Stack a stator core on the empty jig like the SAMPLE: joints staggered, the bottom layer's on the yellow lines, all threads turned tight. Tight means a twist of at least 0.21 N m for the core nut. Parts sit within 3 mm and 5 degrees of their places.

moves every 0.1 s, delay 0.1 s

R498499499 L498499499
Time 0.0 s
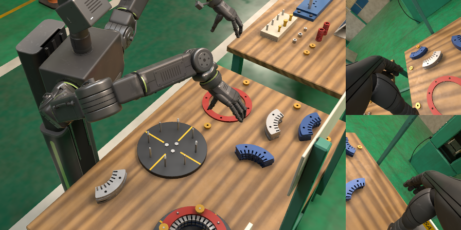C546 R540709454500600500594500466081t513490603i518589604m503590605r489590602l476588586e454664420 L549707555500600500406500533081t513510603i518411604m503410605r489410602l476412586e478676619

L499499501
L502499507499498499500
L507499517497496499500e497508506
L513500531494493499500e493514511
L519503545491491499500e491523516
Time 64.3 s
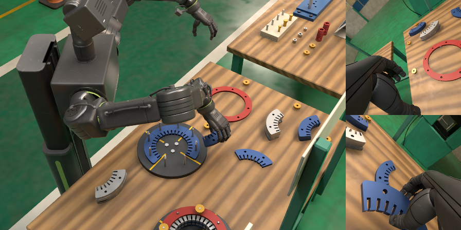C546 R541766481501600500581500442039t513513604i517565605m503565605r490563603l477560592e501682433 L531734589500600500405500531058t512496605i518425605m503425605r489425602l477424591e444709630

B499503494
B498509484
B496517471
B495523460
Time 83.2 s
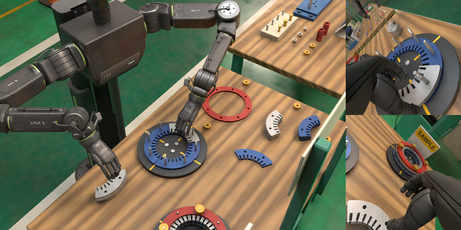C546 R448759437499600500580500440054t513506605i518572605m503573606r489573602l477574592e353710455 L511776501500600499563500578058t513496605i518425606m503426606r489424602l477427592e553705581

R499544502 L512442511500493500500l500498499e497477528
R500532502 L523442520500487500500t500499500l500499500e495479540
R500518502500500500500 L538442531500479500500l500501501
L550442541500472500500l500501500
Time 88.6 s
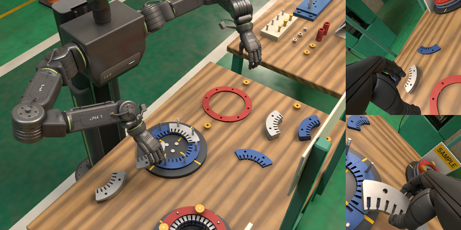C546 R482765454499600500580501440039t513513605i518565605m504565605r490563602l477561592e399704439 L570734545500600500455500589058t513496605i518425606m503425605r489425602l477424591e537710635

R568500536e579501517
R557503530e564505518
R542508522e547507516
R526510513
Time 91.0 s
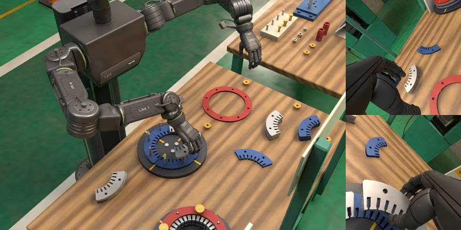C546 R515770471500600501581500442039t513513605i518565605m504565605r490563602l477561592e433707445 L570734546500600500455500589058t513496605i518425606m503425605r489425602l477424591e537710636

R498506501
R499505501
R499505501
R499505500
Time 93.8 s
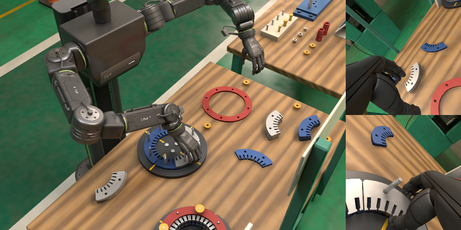C546 R515784471500600501581500442042t513511605i518566606m503566606r489563602l477561592e434715446 L573739542499600500448500585058t513496605i518425606m503425605r489425602l477424591e539708633

R498483500t500498500i500503500m500503500r500503500l500504500 L548557444500462499500e532474425
R499467499t500493500i500507500m500506500r500508500l500512500 L549559442499461499500
R498453499t500495500i500505500m500504500 L546559445499463498500
R491443495i500502500 L536559456499470498500
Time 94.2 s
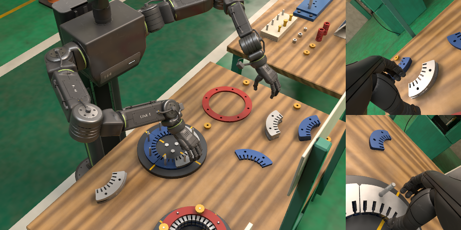C546 R515780471500600501581500442050t513508605i518570606m503570606r489568602l476568593e434712446 L588756526498600501419498559058t513496605i518425606m503425605r489425602l477424591e549700612

R480439488500499500500t499500500e472464492 L524556469499479498500
R464437477t500501500 L513546482499488498500
R449436467500498500500 L505534492
R437436459500497500500 L500519497
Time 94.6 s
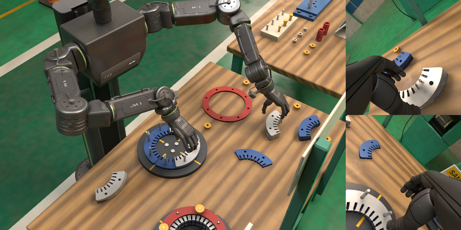C546 R509758466500600501582500442054t513506605i518573606m503572606r489573602l476575592e426701443 L598776513499600500406499534058t513496605i518425606m503425605r489425602l477424591e553704590

R430438454500496500500
R427446452500496500500e407492500 L498503500
R426455451500496501500e410500507
R426471451500497501500e415510513
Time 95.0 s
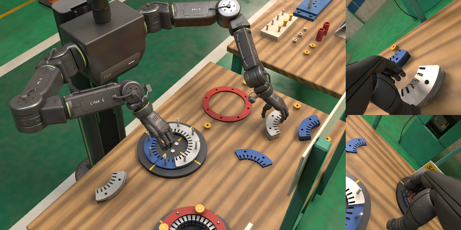C546 R490741453501600500584499445054t513506605i518573606m503572606r489573602l476575592e398695440 L598780513500600500406500533058t513496605i518425606m503425605r489425602l477424591e553706588

R427484451500497501500e421520518 Le501497496
R427494451500497501500e426525522
R427498451500497501500
R429500453500497501500 L499499501
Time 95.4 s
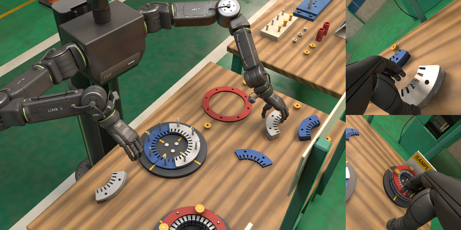C546 R464734436501600500586500449054t513506605i518573606m503572606r489573602l476575592e371700445 L598780513500600500406500533058t513496605i518425606m503425605r489425602l477424591e553706587

R435500458500497501500
R449500467
R464500477499498500500
R479500487
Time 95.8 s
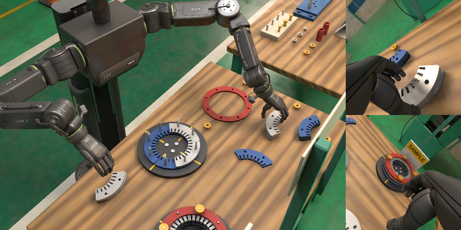C546 R444734423500600501587500451054t513506605i518573606m503572606r489573602l476575592e355708454 L598779513500600500406500533058t513496605i518425606m503425605r489425602l477424591e553706587

hold
hold
hold
hold
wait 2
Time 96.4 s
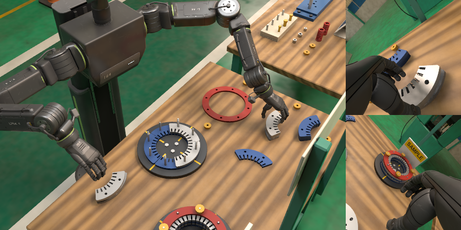C546 R441734420500600500588500452054t513506605i518573606m503572606r489573602l476575592e352710456 L598780513500600500406500533058t513496605i518425606m503425605r489425602l477424591e553706587

R501499502
hold
hold
R500499502
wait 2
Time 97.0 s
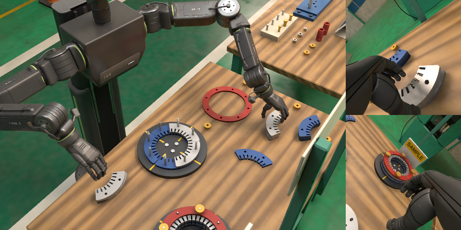C546 R441734421500600500588500452054t513506605i518573606m503572606r489573602l476575592e352709456 L598780513500600500406500533058t513496605i518425606m503425605r489425602l477424591e553706587

hold
L500502501500498500500
L501505502500496500500
L500510502e501511496
L500514501e501515497
L500514501
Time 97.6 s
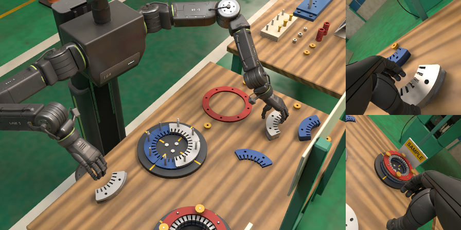C546 R441734421500600500588500452054t513506605i518573606m503572606r489573602l476575592e352710456 L599781513500600500405500530058t513496605i518425606m503425605r489425602l477424591e553707587

L500512501
hold
hold
hold
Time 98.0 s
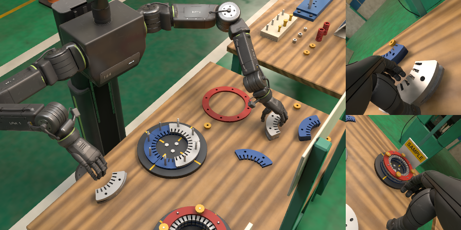C546 R441734421500600500588500452054t513506605i518573606m503572606r489573602l476575592e352709456 L599785513500600500404500529058t513496605i518425606m503425605r489425602l477424591e554710586

hold
Lt500496500i500504500m500505500r500506500l500505500
hold
Li500504500m500505500r500505500l500505500
Lt500496500i500504500m500505500r500500501l500505500
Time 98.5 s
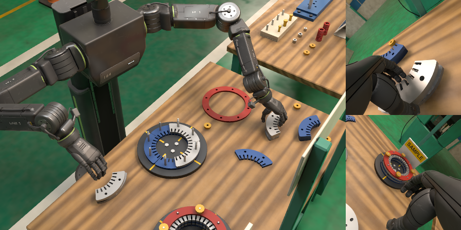C546 R441734421500600500588500452054t513506605i518573606m503572606r489573602l476575592e352709456 L599785513500600500404500529051t513493605i517429606m504429605r489429602l477429592e554710586

Li500504500m500505500l500506500
Lt500497500i500505500m500505500l500505500
Lt500496500i500505500m500501500r500500499l500505500
Lt500501500i500505500l500505500
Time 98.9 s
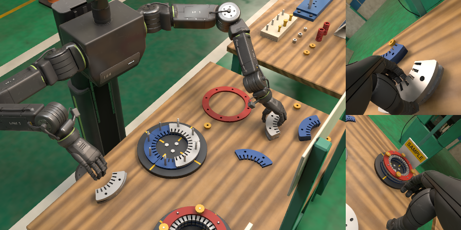C546 R441734421500600500588500452054t513506605i518573606m503572606r489573602l476575592e352709456 L599785513500600500404500529044t513490605i517433606m504434606r489429603l477435592e554710586

Lt500491499i500504499m500503499r500501500l500501500
Lt501480497i500509499m500506499r500503500
Lt502471493i500513497m500508498r500504500
hold
L495495501t502472493i500516497m500510498r500504500l500502500
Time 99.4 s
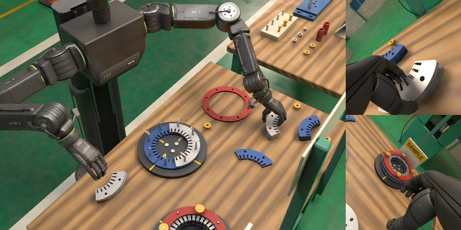C546 R441734421500600500588500452054t513506605i518573606m503572606r489573602l476575592e352709456 L599785513500600500404500529041t513488605i518435605m504434605r489431602l477437592e554710586

L488487499500501500500
L472473497500503500500t501473493l500502500
L453456494500504500500
L434447491500506500500
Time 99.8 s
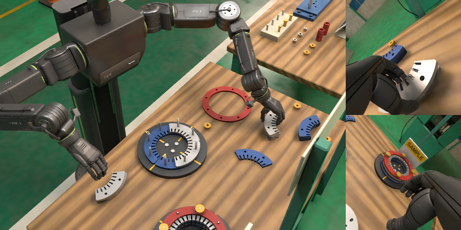C546 R441734420500600500588500452054t513506605i518573606m503572606r489573602l476575592e352709456 L596783513500600500405500530040t513488605i518435605m503434605r489431602l477439592e554709588

L422448489500507500500e497475508
R499500501 L415460488500508500500e497477498
L412475488500508500500e498483488
L411487488500509501500e497482477
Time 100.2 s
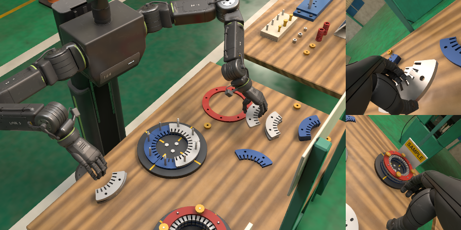C546 R441734421500600500588500452054t513506605i518573606m503572606r489573602l476575592e352709456 L573768509501600500407501537040t513488605i518435605m503434605r489431602l477440592e553702592

L411495488500509501500e494476464
L411498488500509501500e488463451
L411499489501508501500e481457441
L411499489501508501500e470451432
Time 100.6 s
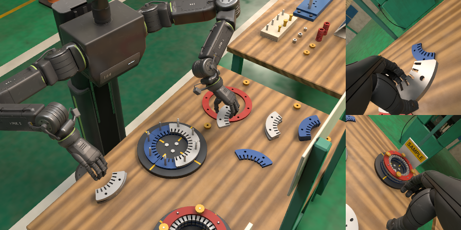C546 R441734421500600500588500452054t513506605i518573606m503572606r489573602l476575592e352709456 L545765505501600499411501545040t513488605i518435605m503434605r489431602l477440592e551694582

L411499489501508500500e460453427
L412499489500509500500e446451424
L412499490500508500500e441462427
L415499490500508500500e442476434
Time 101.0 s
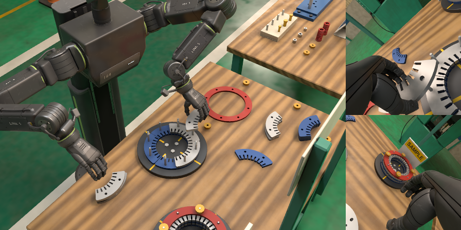C546 R441734420500600500588500452054t513506605i518573606m503572606r489573602l476575592e352709456 L520765501500600500415501552040t513488605i518435605m503434605r489431602l477440592e540679560

L418500491501508501500e452497443
L430504492501507501500e462509452
L446509494500505501500e471515462
L465510496e480514473
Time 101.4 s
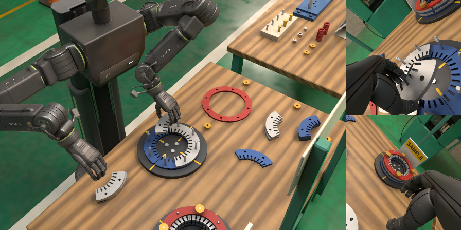C546 R441734420500600500588500452054t513506605i518573606m503572606r489573602l476575592e352709456 L493765498501600500420501560040t513488605i518435605m503434605r489431602l477440592e523675540

L481507499500502501500t500473493r501504499e490509486
Le495504494
hold
hold
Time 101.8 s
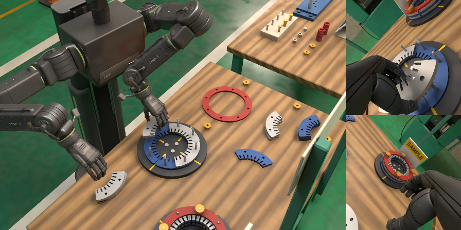C546 R441734420500600500588500452054t513506605i518573606m503572606r489573602l476575592e352709456 L481768496500600500422500563040t513488605i518435605m503434605r490432602l477440592e518678533

hold
L500499501
L501501501
L502502501
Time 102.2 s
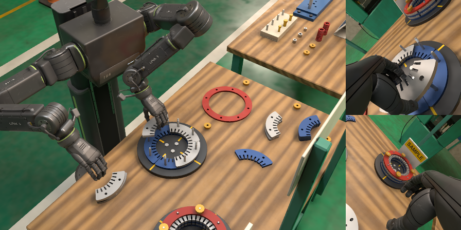C546 R441734420500600500588500452054t513506605i518573606m503572606r489573602l476575592e352709456 L481768496500600500422500563040t513488605i518435605m503434606r490432602l477440592e518678533

L502504501500500499500
L501505501e503510497
L500505501
L500505502
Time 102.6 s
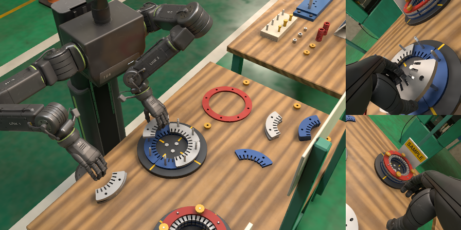C546 R441734420500600500588500452054t513506605i518573606m503572606r489573602l476575592e352709456 L482770496500600501422500563040t513488605i518435605m503434606r490432602l477440592e518680532

L500506502e504511497
L500506502e505513497
L500506501
L500506501
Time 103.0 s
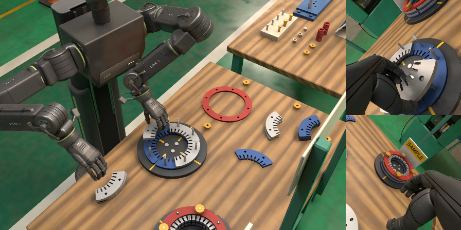C546 R441734420500600500588500452054t513506605i518573606m503572606r489573602l476575592e352709456 L482772496501600501422500563040t513488605i518435605m503434606r490432602l477440592e520683531

L500506501
L500506502499500500500
L500506502
L500506502
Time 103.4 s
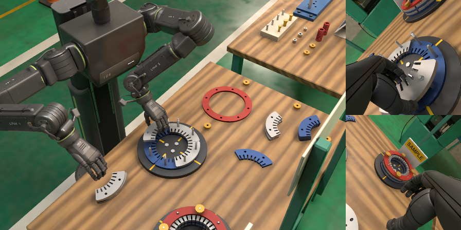C546 R441734420500600500588500452054t513506605i518573606m503572606r489573602l476575592e352709456 L482774496501600501422500563040t513488605i518435605m503434606r490432602l477440592e520686530

L500506501
L500505501m501511497r499502500
L500505501
L500506502
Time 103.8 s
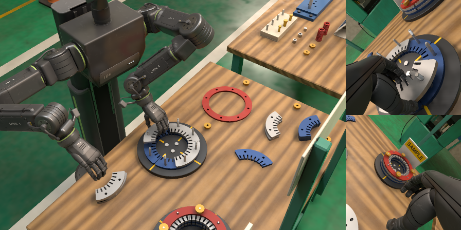C546 R441734420500600500588500452054t513506605i518573606m503572606r489573602l476575592e352709456 L482777496501600500422500563040t513488605i518435605m504434606r490432602l477440592e520688529

L500506502
L500506502
L500506501
L500506501
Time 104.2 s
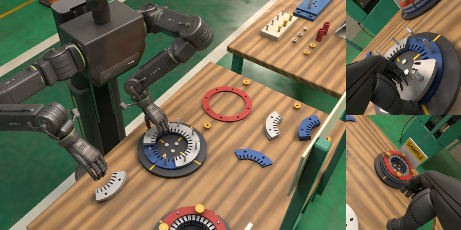C546 R441734420500600500588500452054t513506605i518573606m503572606r489573602l476575592e352709456 L482779496501600500422500563040t513488605i518435605m504435606r490432602l477440592e520690529

L500506501
L500506502
L500506501
L500505501
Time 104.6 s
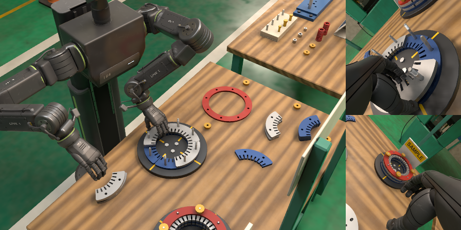C546 R441734420500600500588500452054t513506605i518573606m503572606r489573602l476575592e352709456 L482782496501600500422500563040t513488605i518435605m504435606r490432602l477440592e520692528

L500503501
hold
L500500502
hold
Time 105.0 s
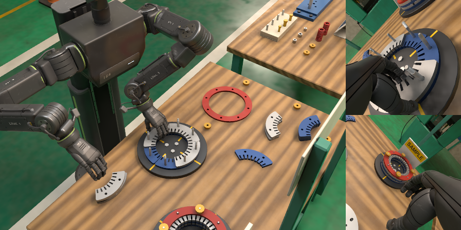C546 R441734420500600500588500452054t513506605i518573606m503572606r489573602l476575592e352709456 L482784496501600500422501563040t513488605i518435605m504435606r489432602l477440592e519693527

hold
Rt500498500i500502500m500502500r500502500l500502499 L500500502t500486498i500508499m500505499r500501500
Lt500501500i500501500m500501500r500501500
Li500499500m500499500r500499500l500499500
Lt500501500i500498500m500498500r500498500l500498500
L500500501t500501500i500498500m500498500r500497500l500497500
Rl500503499 L500500501t500502500i500497500m500497500r500497500l500496500
Lt500507500i500492500m500492500r500492500l500488500
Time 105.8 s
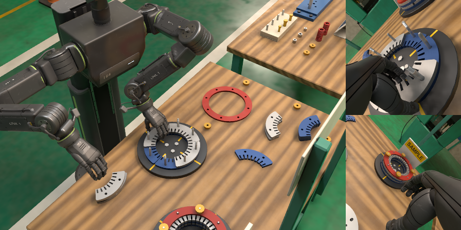C546 R441734420500600500588500452057t513504605i518574606m503574606r489575602l477574592e352709456 L482784496501600500422501563046t513491605i518432606m504432606r490430602l477438592e519693527

Li500494500m499493500r500494500l500487500
Lt499504500r500497500
Lt499500500r500501500
hold
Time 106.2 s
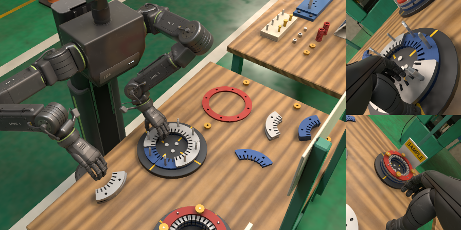C546 R441734420500600500588500452057t513504605i518574606m503574606r489575602l477575592e352709456 L482784496501600500422501563058t513497605i518426606m504425606r490424602l477424591e520693527

hold
L500496501
L500489501
R503499504 L500477502
R510499508 L500462502e501469513
R523499517 L501451502e493449519
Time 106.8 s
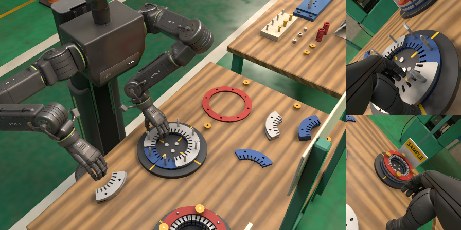C546 R441734420500600500588500452057t513504605i518574606m503574606r489575602l477575592e352709456 L482781496501600500422501563058t512496605i518426606m503425606r490424602l477424591e520691528

R539499527 L503444502e484433526
R553499537 L512442504500501500500e483427538
R564499544500499500500 L524441506500503500500e497436552
R570499549 L542440510500505500500e519452570
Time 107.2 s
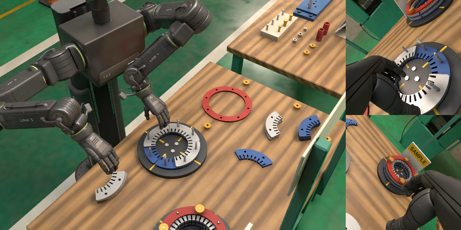C546 R451734427500600500588500452057t513504605i518574606m503574606r489575602l477575592e359706451 L483765496501600500422501563058t512496605i518426606m503425606r490424602l477424591e517673536

R573499550 L559440515500507500500
R574499551500499500500e573472481 L571443520500508500500
R573499551e578473487 L576447524500509500500e547504603
R572500551500499499500e581475494 L576458529500510500500e542518600
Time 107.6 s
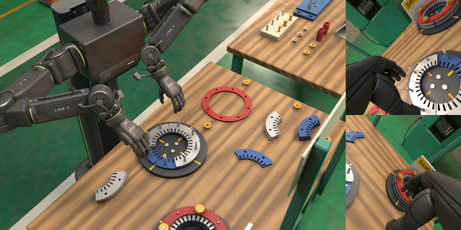C546 R474734442499600500588501453057t513504605i518574606m503574606r489575602l477575592e379697443 L499745499500600500427501568058t512496605i518426606m503425606r490424602l477424591e526660562

R571503550500499499500e583481500 L574472532500510500500e539535593
R572512550e586489506 L573485536500510500500e534548586
R573527550500498499500e587500511 L571494538500510499500e529561580
R573542550e588511517 L569498542500510499500e519566576
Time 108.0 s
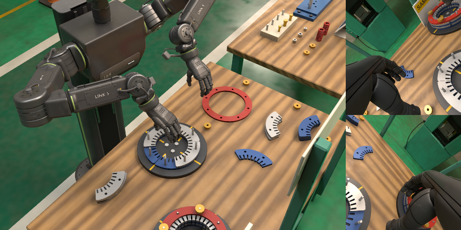C546 R498735458499600500589501454057t513504605i518574606m503574606r489575602l477575592e406690442 L524734509499600500435500576058t512496605i518426606m503425606r490424602l477424591e540668593

R572553549e587522523 L567500546500510499500e508566572
R571559549500499499500e585530531 L565500550500510499500e498562566
R571562549e582536539 L562500553500509499500e491560559
R569562548500499499500e575541545 L558500555501509499500
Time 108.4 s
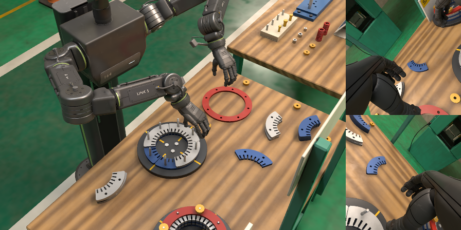C546 R519748471499600500589501455058t513504605i518574606m503574606r489575602l477575592e434695448 L544734520499600499442500582058t512496605i518426606m503425606r490424602l477424591e544689617

R566562545e569545552 L553500555501509499500
R556555538e554545549 L543500547501508499500
R541544528499499498500e538544540 L531499536500506499500
R525530517e521534526 L518499523
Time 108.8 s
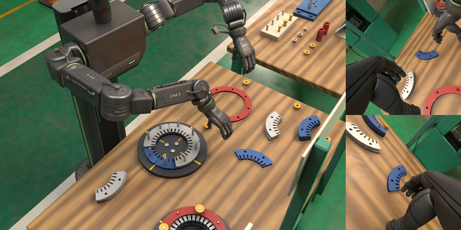C546 R544770488498600501590502456058t513504605i518574606m503574606r489575602l477575592e458708463 L565734540499600499452500588058t512496605i518426606m503425606r490424602l477424591e539705632

Re511522514
R503507501500500499500 L501499504
hold
hold
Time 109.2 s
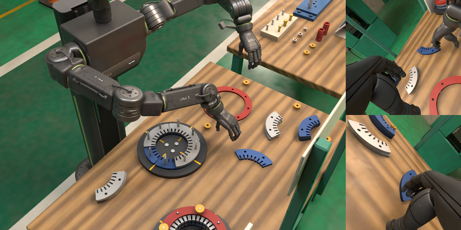C546 R551778493499600500590500457058t513504605i518574606m503574606r489575602l477575592e463716470 L570734545500600499455501589058t512496605i518426606m503425606r490424602l477424591e537709635

hold
hold
hold
R498499498
R498499498 L497499499
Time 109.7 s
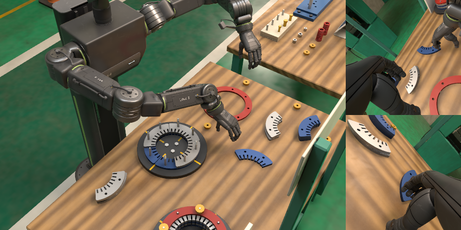C546 R551778493500600500590500456058t513504605i518574606m503574606r489575602l477575592e463717470 L570734545500600499454501589058t512496605i518426606m503425606r490424602l477424591e537709635

R498499498
hold
hold
hold
B502502502
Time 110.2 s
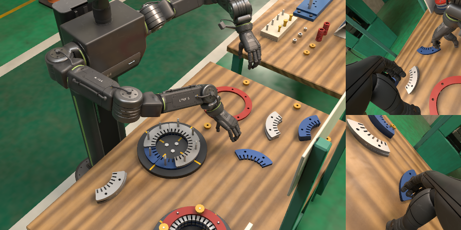C546 R551778492500600500590500456058t513504605i518574606m503574606r489575602l477575592e463717469 L570734545500600499454501589058t512496605i518426606m503425606r490424602l477424591e537709635

B510509508
B521521516
B531531524
B538539530
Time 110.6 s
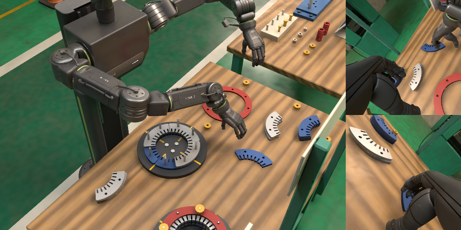C546 R559777495500600500591500459058t513504605i518574606m503574606r489575602l477575592e470717470 L576733549501600500452501588058t512496605i518426606m503425606r490424602l477424591e541709638

B541542532
B539540531
B533534527
B525525521
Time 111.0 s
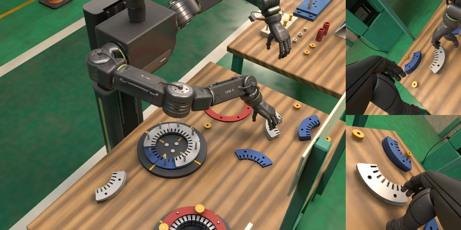C546 R591779509499600500595501468058t513504605i518574606m503574606r489575602l477575592e502717475 L603735564499600499444500583058t512496605i518426606m503425606r490424602l477424591e558709648

B514514512
hold
hold
hold
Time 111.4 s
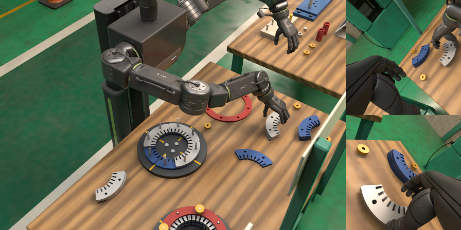C546 R599778513499600500596500471058t513504605i518574606m503574606r489575602l477575592e515716477 L610734569500600499441500581058t512496605i518426606m503425606r490424602l477424591e564709653

hold
hold
hold
hold
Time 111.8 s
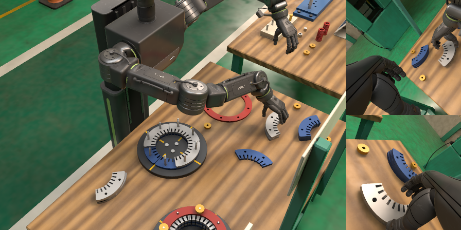C546 R599778513499600500596501470058t513504605i518574606m503574606r489575602l477575592e515717477 L609734569500600499442500581058t512496605i518426606m503425606r490424602l477424591e564709653

hold
R497502500
R498507501e499511501
R498511501e500516502
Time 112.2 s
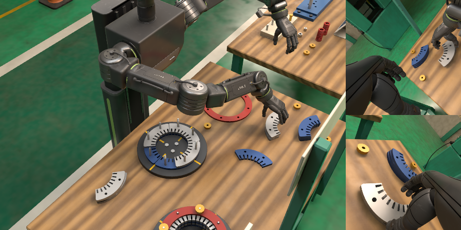C546 R598778513500600500596500470058t513504605i518574606m503574606r489575602l477575592e515717477 L609734568500600499442501581058t512496605i518426606m503425606r490424602l477424591e564709653

R498512500e500517502
Re499512501
R498504499
hold
